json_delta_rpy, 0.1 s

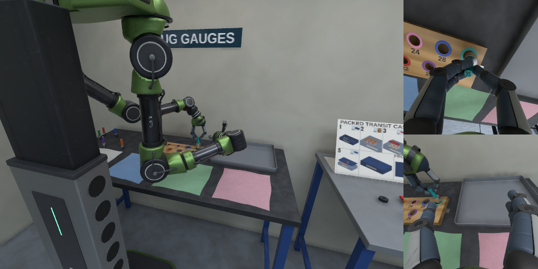R 457 -400 180, 93 7 -37, 8 -100 0, 126, tips 0 -75 146, 12 74 147, -12 74 147. L 605 -213 95, 0 0 -100, 20 -98 0, 2, tips 0 11 145, 12 -6 146, -12 -11 146. Base. Camera -465 -545 577, 89 26 -38, 28 -96 1

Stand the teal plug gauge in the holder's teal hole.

{"left": {"position": {"x": 0.0, "y": 0.4, "z": -1.2}, "rotation": {"roll": 0.7, "pitch": 0.3, "yaw": 0.0}, "grip": 0.00}}
